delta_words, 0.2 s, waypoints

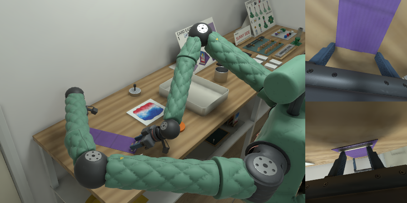R -71 945 1002, -74 62 25, -32 0 -95, 51. L -345 954 1093, 0 100 0, -31 0 -95, 99. Base. Camera 966, 1 58 82, 100 -1 0

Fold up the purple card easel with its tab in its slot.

R down 4 tipright 1 L down 2 close 7 B500500500
